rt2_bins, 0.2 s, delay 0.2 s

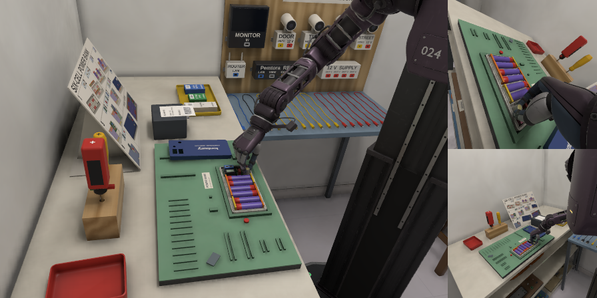R 260 -331 44, 2 5 -100, 100 -4 1, 2, tips 13 30 104, 13 51 105, 6 38 53, -9 36 47, -18 35 43. Base. Camera 871 126 603, -62 -56 -55, -70 71 7

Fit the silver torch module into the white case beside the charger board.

0 128 128 128 128 128 128 255 128 128 128 128 128 128 128 128 128 128 128 128 128 128 128 128 128 128
